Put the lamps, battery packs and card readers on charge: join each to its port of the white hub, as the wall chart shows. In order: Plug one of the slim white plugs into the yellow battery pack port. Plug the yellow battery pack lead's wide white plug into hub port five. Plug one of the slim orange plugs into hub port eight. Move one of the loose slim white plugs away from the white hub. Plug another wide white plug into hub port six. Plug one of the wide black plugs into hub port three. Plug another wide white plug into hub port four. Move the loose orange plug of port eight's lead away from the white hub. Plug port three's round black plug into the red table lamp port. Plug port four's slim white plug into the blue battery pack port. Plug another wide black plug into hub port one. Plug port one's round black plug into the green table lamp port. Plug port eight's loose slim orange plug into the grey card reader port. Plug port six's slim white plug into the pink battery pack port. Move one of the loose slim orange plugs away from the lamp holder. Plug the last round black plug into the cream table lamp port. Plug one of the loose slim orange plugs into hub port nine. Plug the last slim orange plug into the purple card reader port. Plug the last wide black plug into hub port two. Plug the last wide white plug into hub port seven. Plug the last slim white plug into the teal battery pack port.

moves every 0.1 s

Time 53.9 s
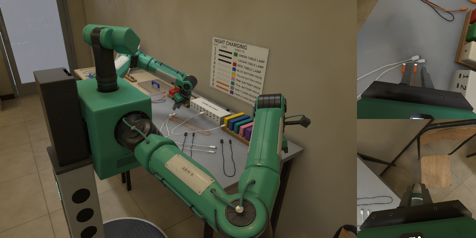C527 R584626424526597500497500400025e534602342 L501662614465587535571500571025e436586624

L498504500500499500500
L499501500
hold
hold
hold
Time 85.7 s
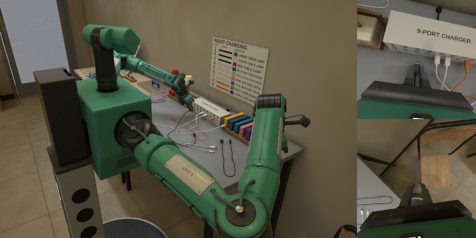C527 R584626424526597500498500400025e534602343 L527666619542587526554500416015e418590628

L502501503500500499500
L504502507
L506503510
L507501510e509498499
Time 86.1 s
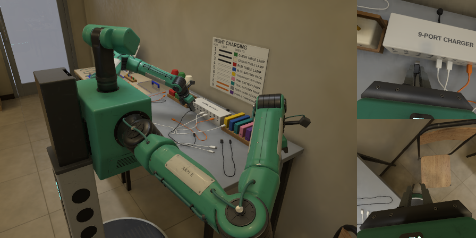C527 R584626424526597500497500400025e534602343 L529667622542587526554499416015e419590628

L507500508
L506499505
L506500505
L507499505
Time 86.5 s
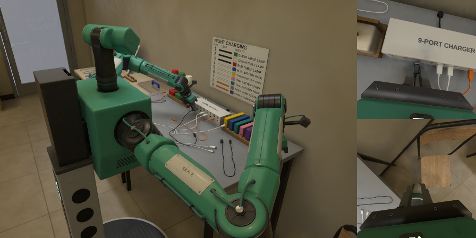C527 R583626424526597500497500400025e534602342 L532667624542587526554499416015e422590627

L508498506
L508499506
L508499506
L506499505
